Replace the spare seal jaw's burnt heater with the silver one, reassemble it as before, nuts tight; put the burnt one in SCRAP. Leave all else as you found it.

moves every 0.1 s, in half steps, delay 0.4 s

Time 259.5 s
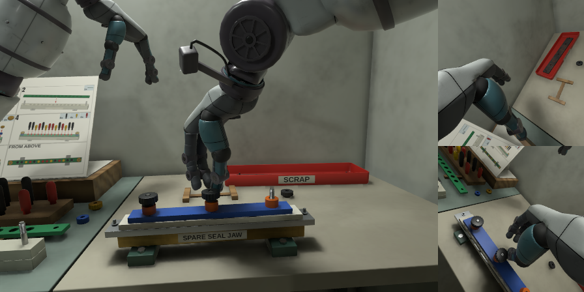C510 R498531360499600500452500588022t516544649i534586654m509586654e595436270 L450480417500600500446500416119t521514652i530370654m506370654e368514376

R474500500500490500500t510501501e489496519
R476500509500490500500t509506501
R481500515500492500500t508511500
R487502522500492502500t505515499
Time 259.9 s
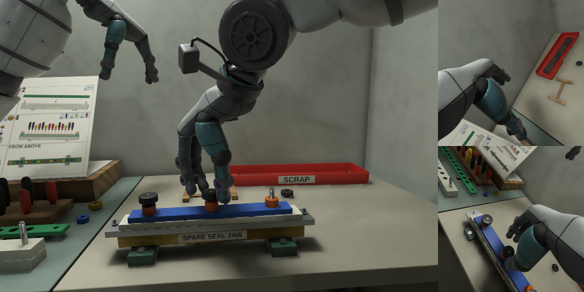C510 R496531356500600500446500584045t512520653i534586654m509586654e595435269 L450479417500600500446500416119t521514652i530370654m506370654e368514376

R496502526500490502500t501519499
R506502525500490500500t496521498
R517500523502490500500t493517498
R524502516502490500500t490512498
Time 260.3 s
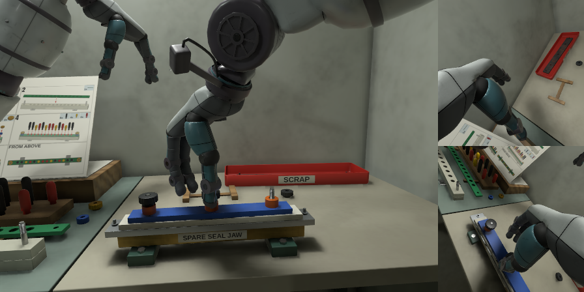C510 R491531357500600500440500580053t527512654i534586654m509586654e592434272 L450479416500600500446500416119t521514652i530370654m506370654e368514376

R529502508502488500500t486507499e506496487
R527504496500488500500t485497501
R520504485500488500500t482489502
R514506476500488500500t485482503
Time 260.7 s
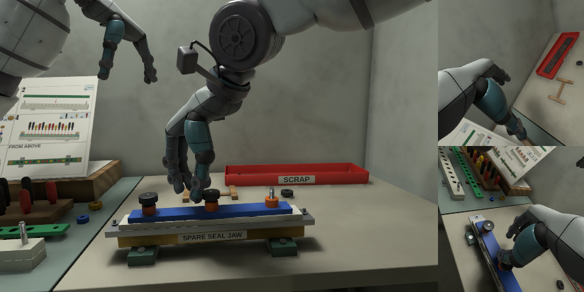C510 R491531360499600500436500577031t537535652i534586654m509586654e591433275 L449479417500600500446500416119t521514652i530370654m506370654e368514376

R504506470500490500500t490477504
R499506469500492500500t498477504
R500504474500494500500t503482503
R507502479t508490502
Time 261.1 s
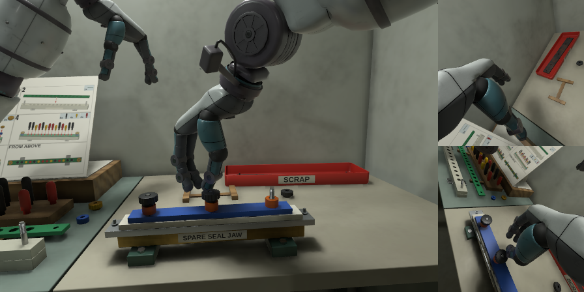C510 R495531360500600500431500572017t521548648i534586654m509586654e592432272 L450480417500600500446500416119t521514652i530370654m506370654e368514376

R512502486t509499501
R512504488t509507500e504498488
R507504493498500500500t506509500
Rt503507500
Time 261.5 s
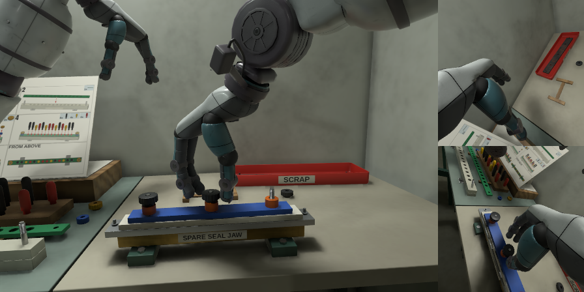C510 R497532354500600501427499568044t511522653i534586654m509586654e595434268 L450479417500600500446500416119t521514652i530370654m506370654e368514376

Rt501504500
hold
Rt500502500i500499500m500499500
Rt500505500i500495500m500496500
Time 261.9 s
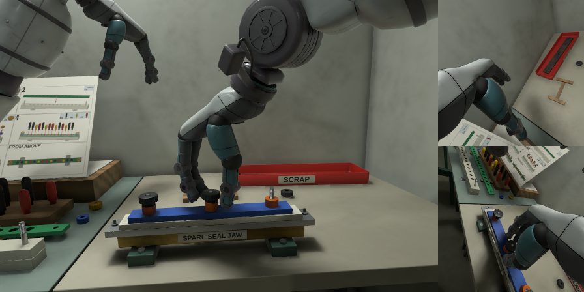C510 R498532352500600500427500568039t521527653i534586654m509586654e596434266 L450479417500600500446500416119t521514652i530370654m506370654e368514376

Rt500505500
Rt500505500i500495500m500495500
Rt500505500i500495500m500495500
Rt500499500i500495500m500495500
Ri500495500m500495500
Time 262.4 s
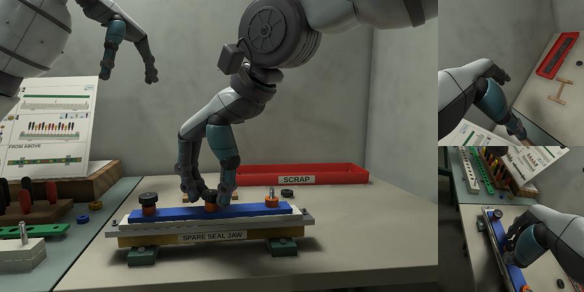C510 R498532352500600500427500568031t521532653i534583655m509584654e596434266 L450479417500600500446500416119t521514652i530370654m506370654e368514376

Ri500495500m500495500
Rt501509498i499497499m500498499
Rt502525493i498490496m499491496
Rt504539485i497484493m499485492
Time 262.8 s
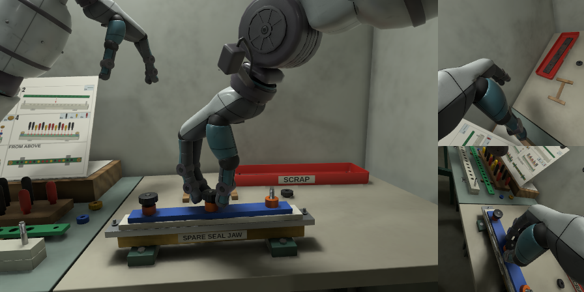C510 R498532352500600500427500568024t521534654i534577655m509578654e596434266 L450479417500600500446500416119t521514652i530370654m506370654e368514376

Rt505542482i497481492m499482491
R500500502500504500500t505541483i497480492m499481491
R500498500500520500500e503508496
R500498500500538500500
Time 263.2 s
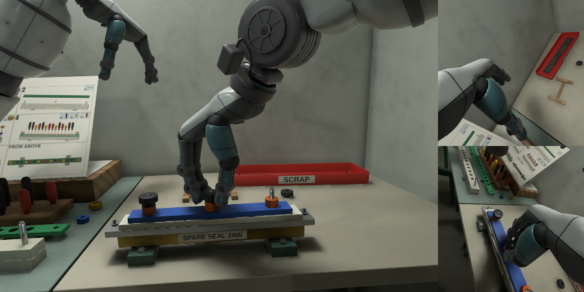C510 R498532352500600500427500568019t521536653i534575654m509576654e596434266 L450479417500600500446500416119t521514652i530370654m506370654e368514376

R498500500500550500500
R498500500502556498500
R498498500502562498500
R500498500502570498500e496538524
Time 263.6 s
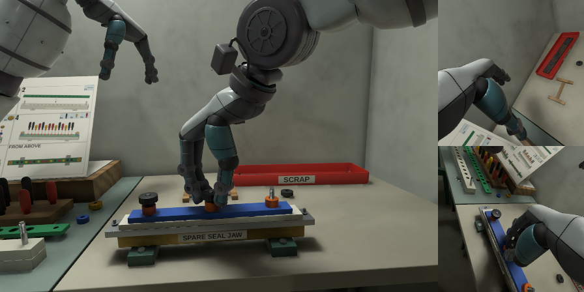C510 R498532352500600499434500575018t521537653i535574654m510576654e596434265 L450479417500600500446500416119t521514652i530370654m506370654e368514376

R500498500502578498500
R500496500502582498500e473516559
R500496500500584498500 Le494496499
R500496500500584498500
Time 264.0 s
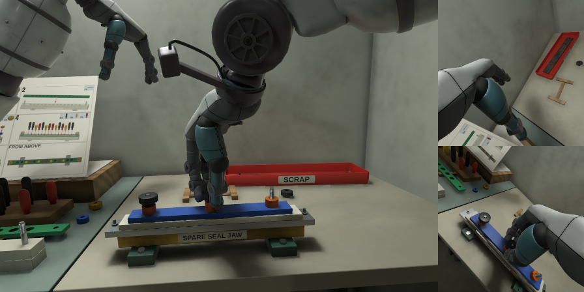C510 R498533352500600499470500595018t520537653i535574654m510576654e598440265 L450479417500600500446500416119t521514652i530370654m506370654e368514376

R500496498500582498500t509541483m497480490e447510583
R500496498500582498500
R502496498500578498500e444510575
R502496498498568498500
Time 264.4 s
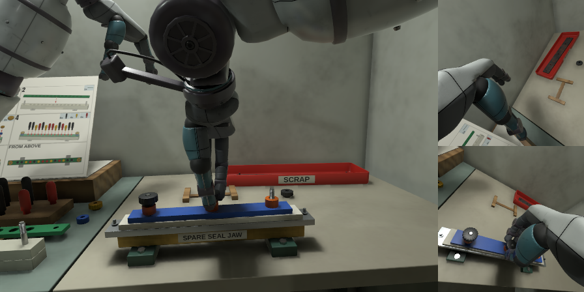C510 R498533352499600500521500598018t519537653i535574654m510576654e593445276 L450480417500600500446500416119t521513652i530370654m506370654e368514376

R502494498499550496500t515539483e456490548
R505494497498528498500
Rt517539484
R505494497
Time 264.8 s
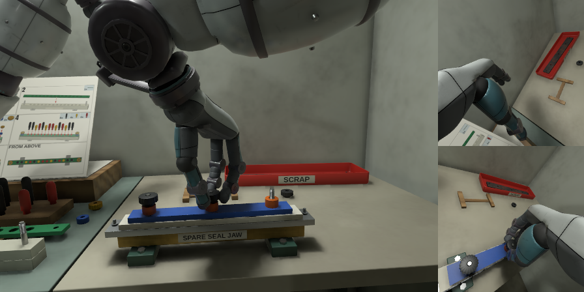C510 R498533352499600501575501566015t514539652i536573654m508576654e583449292 L450479417500600500446500416119t521514652i530370654m506370654e368514376

Rt518539483i494481492
Rt513527491i496487495m500486494
Rt503506499i499497499m500497499
Rt499500500i501500500m500501500
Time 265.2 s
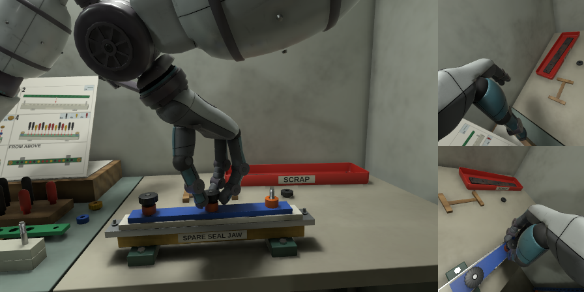C510 R498533352500600500585500553015t514539652i536573654m508576654e578448297 L450480417500600500446500416119t521514652i530370654m506370654e368514376

Rt500500499
Rt500500499i500501500m500501500
Rm500501500
Rt500498500i499503499m500504500
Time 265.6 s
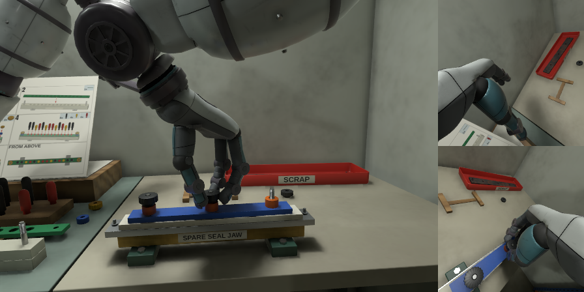C510 R498533352500600500585500552017t514537652i536574654m508577654e577448298 L450480417500600500446500416119t521514652i530370654m506370654e368514376

Rt504493501i498508499m500507500
Rt507491501i498512499m501510500
Rt506494501i498509501m501506500
Ri499504501
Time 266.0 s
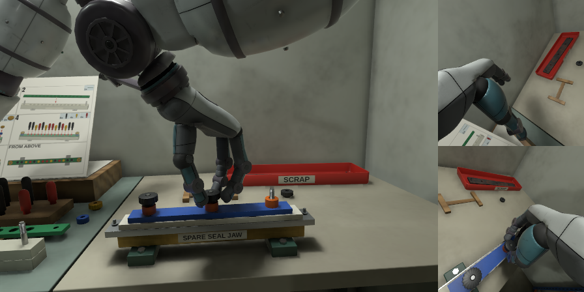C510 R499532351500600500586500552021t513536652i537576654m508578654e578448297 L450479417500600500446500416119t521514652i530370654m506370654e368514376

Rt502500500i499500501
hold
Rt501501500
R500494500e498484500
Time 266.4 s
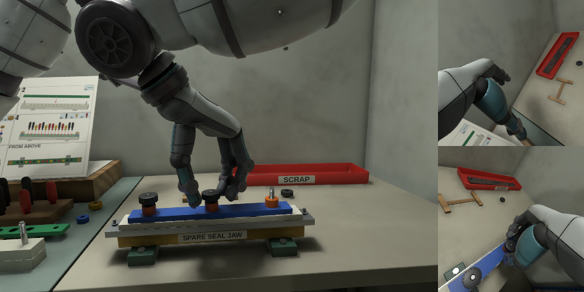C510 R499532351500600500585500552039t519528653i535587654m508587654e578448297 L450479417500600500446500416119t521514652i530370654m506370654e368514376

R500474500e490454499
R501458504e489432494
R508460511500498500500e500444486
R521474521500494500500e511474479
R542486543500488500500e521488471
R561496562500482500500e532494460
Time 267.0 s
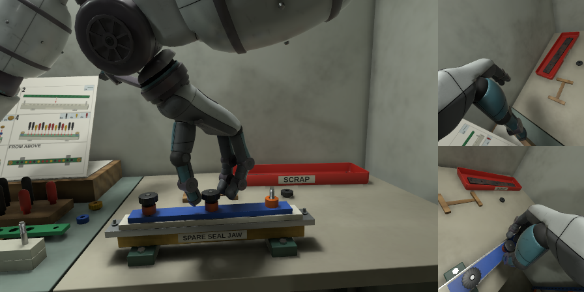C510 R499530351500600500585500552038t521529653i534587655m509587654e577444297 L450480417500600500446500416119t521513652i530370654m506370654e368514376

R574502574500478500500e541516456
R579500581500474500500e543526454
R581502583500474500500e537522459
R582500585502474500500e530518464
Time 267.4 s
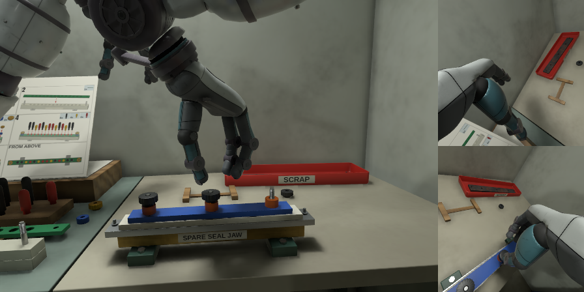C510 R503524356500600500583500556038t521529653i534587655m509587654e578436293 L450479417500600500446500416119t521514652i530370654m506370654e368514376

R582500587502474500500e525514469
R582502585502474500500e517514478
R581506583502474500500e515514482
R575516578504476501500e509524493
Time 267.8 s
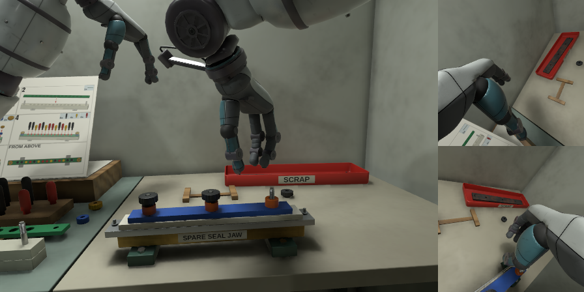C510 R516524370500600499573501568038t521529653i534587655m509587654e586439285 L450479417500600500446500416119t521514652i530370654m506370654e368514376

R565534568504480501500e508532499
R552554554502484500500e503542507
R535576536502490500500e500546510
R519586519502494500500e501548508
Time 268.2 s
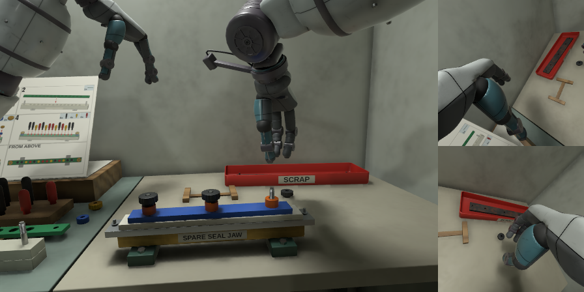C510 R533524388500600498560501580038t521529653i534587655m509587654e589442281 L450479417500600500446500416119t521514652i530370654m506370654e368514376

R507574507e499544510
R502554502e499532506
R498528500
hold
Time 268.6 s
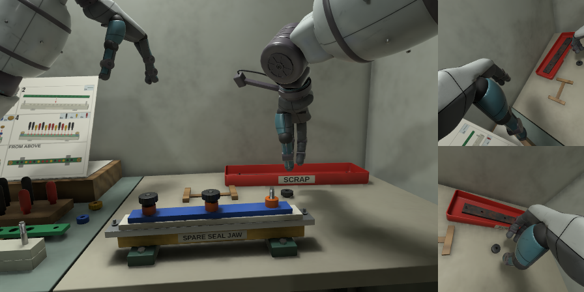C510 R546534402500600499548501588038t521529653i534587655m509587654e590449282 L450479417500600500446500416119t521514652i530370654m506370654e368514376

hold
R491504507
R482510511
R482518511
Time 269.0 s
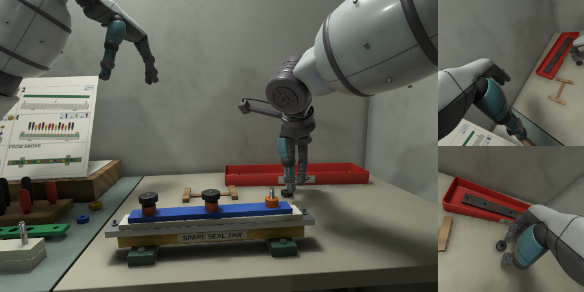C510 R547546403500600499547500588038t521529653i534587655m509587654e589456284 L450479417500600500446500416119t521514652i530370654m506370654e368514376

R491522507
R496522501
R498520500
R500514500
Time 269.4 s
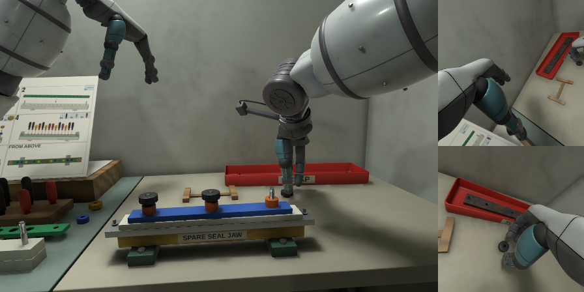C510 R546547404500600500547500588038t521529653i534587655m509587654e588457285 L450479417500600500446500416119t521514652i530370654m506370654e368514376

Re497498504
hold
hold
Rt500501500i500499500m500499500
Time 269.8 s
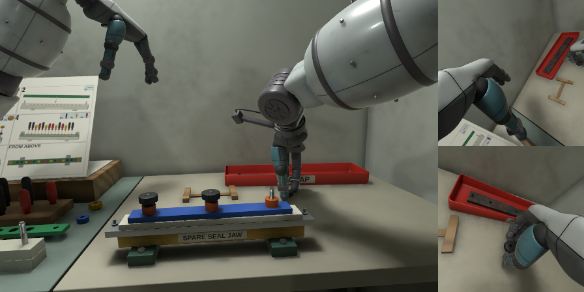C510 R544551405500600500547500588038t521529653i534587655m509587654e587460287 L450479417500600500446500416119t521514652i530370654m506370654e368514376

Rt500504500i500495500m500496500
hold
Rt500504500i500495500m500496500
Rt500503500i500495500m500496500
Rt500503500i500495500m500496500
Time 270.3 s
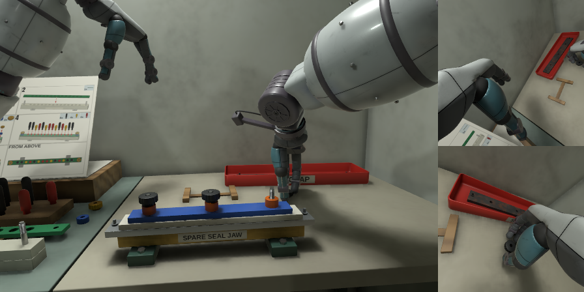C510 R544552405500600500547500588038t521529653i534587655m509587654e587459287 L450479417500600500446500416119t521514652i530370654m506370654e368514376

Rt500504500i500494500m500496500
Ri500494500m500496500
Rt500501500i500494499m500496500
Rt500499500i500499499m500495500
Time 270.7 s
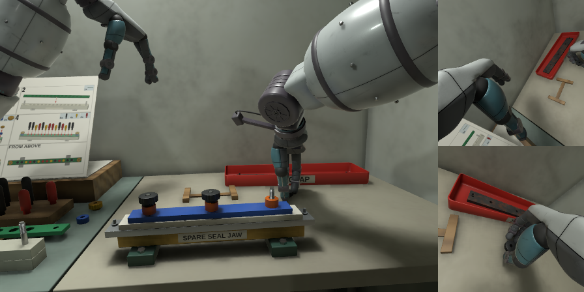C510 R544552405500600500547500588028t521533653i534582655m509582654e587459287 L450479417500600500446500416119t521514652i530370654m506370654e368514376

Rt501505499i499497499m500499499
Rt501512497i499494498m500498498
Rt502518495i498491497m500495497
Rt502518495i498490497m500493497
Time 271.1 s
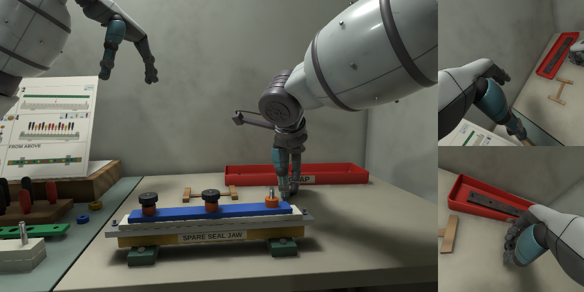C510 R544552405500600500547500588022t521535653i534578655m509578654e587459287 L450479417500600500446500416119t521514652i530370654m506370654e368514376

R498500500
R500482498t502516496
R500458500
R500430500e503456490
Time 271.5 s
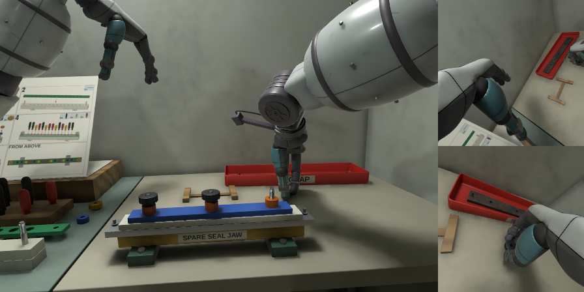C510 R544552405500600500547500588020t521536653i534577655m509577654e587459287 L450479417500600500446500416119t521514652i530370654m506370654e368514376

R500414498e504450488
R499406494500498500500e507450483
R494414483500494500500e510452477
R489430464500490500500e518458462
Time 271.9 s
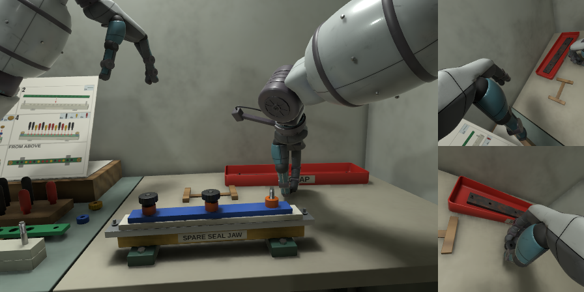C510 R544550405500600500547500588019t521537653i534577655m509577654e588458286 L450479417500600500446500416119t521513652i530370654m506370654e368514376

R482444445500484502500e526468449
R476470419498478502500e534482436
R470486404498472502500e537488427
R465494396498470502500e538492421
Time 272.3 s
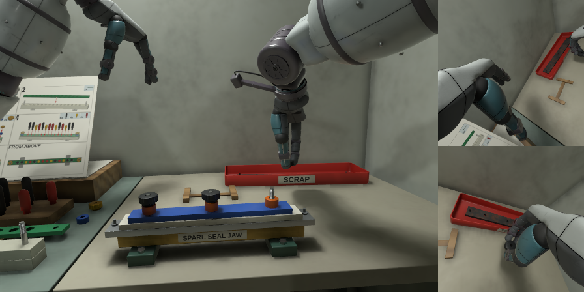C510 R544530403500600500545500589019t521537653i534577655m509577654e589448283 L450480417500600500446500416119t521513652i530370654m506370654e368514376

R466500392498468502500e534494420
R464502391498468502500e532500420
R465502394498470502500e528500421
R470500406498472502500e525502427
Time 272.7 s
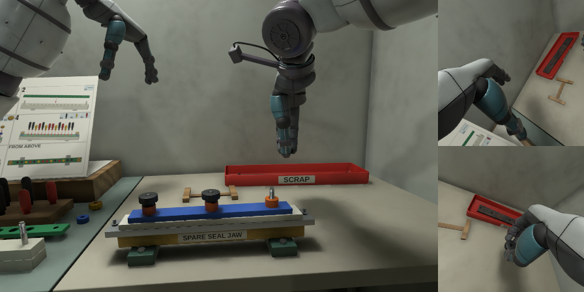C510 R539522388500600501531499595019t521537653i534577655m509577654e596442270 L450479417500600500446500416119t521514652i530370654m506370654e368514376

R473502421498476502500e517506444
R482508447498484502500e512506461
R488516470498492502500e505504482
R496514489
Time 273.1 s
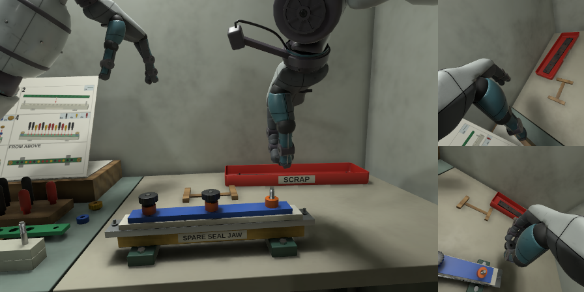C510 R532522369500600501512499599019t521537653i534577655m509577654e603442254 L450479417500600500446500416119t521514652i530370654m506370654e368514376

R498506498500498500500
hold
hold
R488504498e496494512 Le495496493
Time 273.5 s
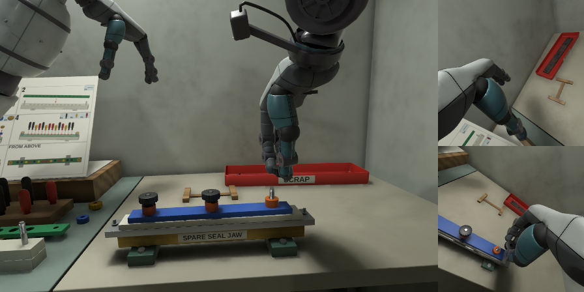C510 R528523354500600500497500600019t521537653i534577655m509577654e606443245 L450479416500600500446500416119t521514652i530370654m506370654e368514376

R476510496
R478514497
R490520499
R498516500
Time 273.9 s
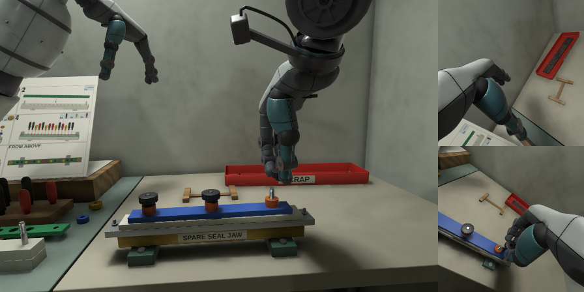C510 R527524353500600500496500600019t521537653i534577655m509577654e606443244 L450479417500600500446500416119t521514652i530370654m506370654e368514376

R500514500
R500508500
hold
R500500500
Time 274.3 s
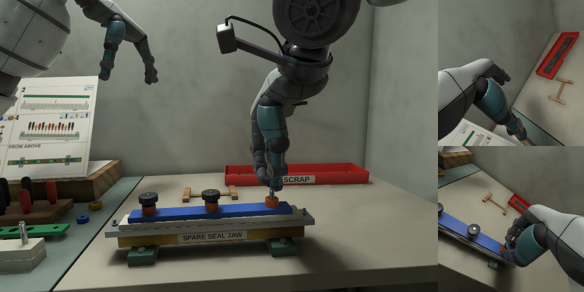C510 R524527353500600500496500600019t521537653i534577655m509577654e605444247 L450480417500600500446500416119t521514652i530370654m506370654e367514375

hold
hold
R500506500
R500512500
